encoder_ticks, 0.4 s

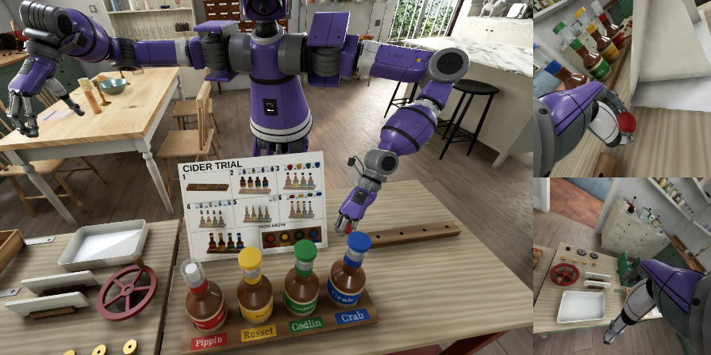R joints 106 73 -62 97 -104 81 -155, 516 -395 410, 0 0 -100, 100 -6 0, 96, tips 15 -12 123, 21 106 124, 4 106 125, -13 107 122. L joints 78 88 -107 117 29 -16 44, 341 329 57, 0 0 -100, -90 43 0, 38, tips 15 -20 124, 24 -72 125, 6 -73 125, -10 -40 59. Torso joints 486. Base. Camera 871 262 643, -74 -26 -62, -30 95 -4
3252,2878,1338,3148,863,2973,282,96,15,-12,123,21,106,124,4,106,125,-13,107,122,2938,3047,831,3382,2379,1865,2547,38,15,-20,124,24,-72,125,6,-73,125,-10,-40,59,486,0,0,2048

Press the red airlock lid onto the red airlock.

3251,2877,1338,3147,863,2972,281,96,15,-12,123,21,106,124,4,106,125,-13,107,122,3069,3019,911,3452,2645,1675,2392,23,17,-41,119,23,-61,123,6,-61,121,-10,-41,57,486,0,0,2048
